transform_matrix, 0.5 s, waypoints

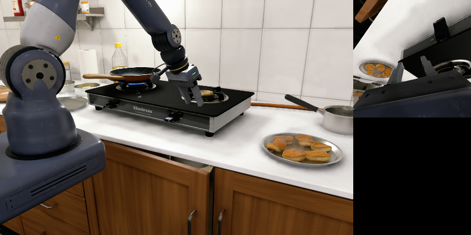R 504 -134 998, 38 -19 -91, 27 96 -8, 50. Base. Camera -238 -602 1242, 76 56 -33, 58 -81 -1
matrix: -0.885 0.268 0.382 0.504 0.211 0.960 -0.186 -0.134 -0.416 -0.084 -0.905 0.998; gripper: 0.050
base: 0.000 0.000 0.000

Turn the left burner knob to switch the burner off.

matrix: -0.751 -0.448 0.485 0.486 -0.609 0.754 -0.248 -0.064 -0.255 -0.482 -0.839 1.004
